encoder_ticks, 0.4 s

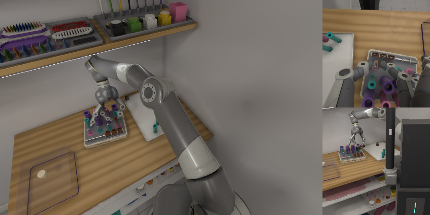R joints -25 64 40 48 -67 126 -108, 505 427 134, -42 -20 -88, -46 89 3, 14, tips 0 -21 176, 30 119 161, 0 17 179, -30 116 164. Torso joints 712. Base. Camera 18 159 779, 66 2 -75, 3 -100 0
1761,2780,2500,2598,1285,3481,817,14,0,-21,176,30,119,161,0,17,179,-30,116,164,712,0,0,2048

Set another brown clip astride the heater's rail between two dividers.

1626,2790,2458,2557,1122,3563,462,11,0,-20,175,30,119,161,0,15,177,-30,121,159,712,0,0,2048
